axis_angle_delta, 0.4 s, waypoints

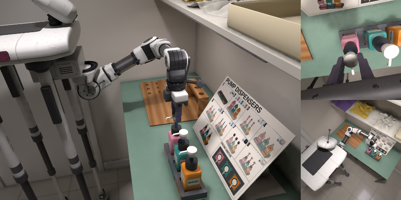R 590 -335 207, 0 0 -100, 6 -100 0, 30. Base. Camera 406 -1012 703, 11 85 -52, 98 -17 -6

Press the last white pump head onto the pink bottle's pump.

position: 0.0 0.0 -0.9; rotation: 0.06 0.01 1.00 0.9; gripper: 2.0
base: 0.0 0.0 0.0
